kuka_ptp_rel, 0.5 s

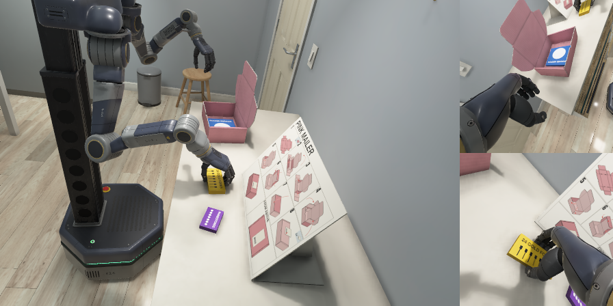R joints 93 20 -64 105 34 -79 -22, 423 -379 17, 0 0 -100, 100 4 0, 53, tips 16 13 124, 21 81 126, 4 81 125, -12 79 122, -28 78 110. L joints 69 52 -52 112 75 -99 -21, 418 265 182, 0 0 -100, -71 71 0, 44, tips 15 -17 125, 21 -76 126, 4 -76 125, -13 -77 121, -27 -79 110. Torso joints 553. Base. Camera 249 -1131 660, 22 80 -56, 97 -17 15

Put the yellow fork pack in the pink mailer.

R: GRIP(35.1)
R: SET_thumb({thumb_x 0.5, thumb_y 10.8, thumb_z -2.4})
R: SET_index({index_x -0.2, index_y -9.8, index_z -1.5})
R: SET_middle({middle_x -0.2, middle_y -7.9, middle_z -1.4})
R: SET_ring({ring_x 0.8, ring_y -1.2, ring_z -0.8})
R: SET_little({little_x -0.1, little_y -3.0, little_z 0.0})
L: GRIP(44.1)
